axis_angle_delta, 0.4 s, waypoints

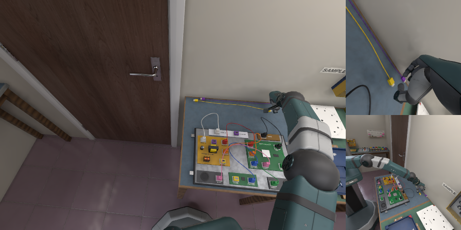R 575 604 28, 32 -9 -94, 28 96 0, 12, tips 17 27 107, 17 65 108, 6 43 74. Base. Head 77 58. Camera -45 240 742, 11 51 -85, 98 -22 0

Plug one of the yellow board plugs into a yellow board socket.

position: -0.1 0.0 -0.4; rotation: 0.22 0.57 -0.79 2.8; gripper: 1.0; thumb: 0.1 0.1 0.0; index: 0.0 0.0 0.1; middle: 0.0 0.0 0.0
base: 0.0 0.0 0.0
head: -0.1 0.0
